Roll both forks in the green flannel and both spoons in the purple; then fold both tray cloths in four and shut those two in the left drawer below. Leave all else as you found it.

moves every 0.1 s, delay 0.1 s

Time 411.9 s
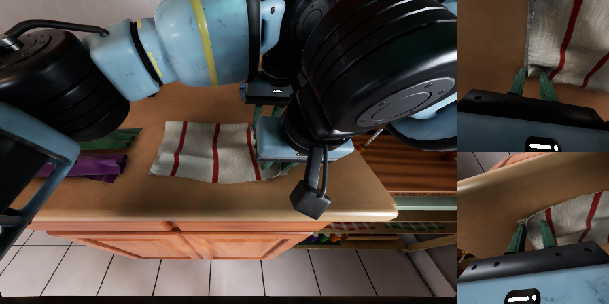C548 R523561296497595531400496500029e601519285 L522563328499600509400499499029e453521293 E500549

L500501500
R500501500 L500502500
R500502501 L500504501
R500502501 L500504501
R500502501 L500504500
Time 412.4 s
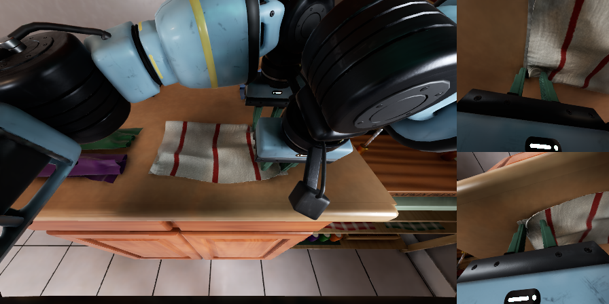C548 R523562296497595531400496500029e601519285 L522563328499600509400499499029e453521294 E500549

hold
R500502501
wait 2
R500502501500499501500 L500504501
hold
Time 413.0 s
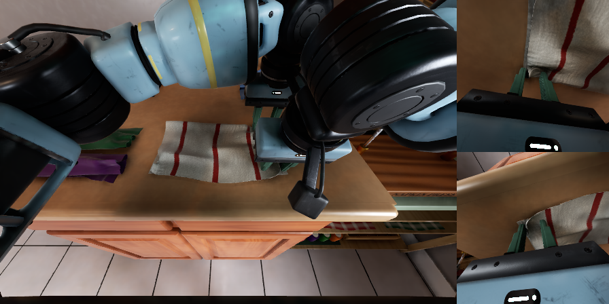C548 R523562296496595531400496500029e601519285 L522564329500600509400500499029e453521294 E500549

R500503501500500500500
R500503501500500499495 L500505501500500500495
hold
hold
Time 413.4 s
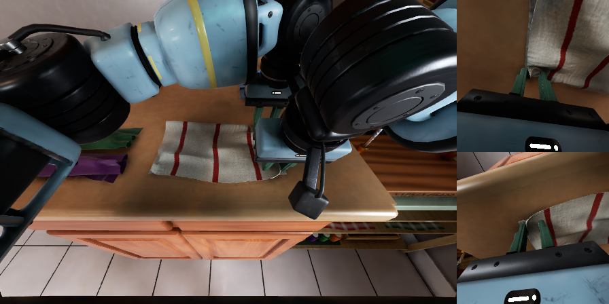C548 R523562296497595531400497500024e601519285 L522564329500600509400500499024e453522294 E500549

L499504501
R499504501500500500496 L499504501500500500496
hold
R499503501499500500495 L499505500500500501495
L498505500
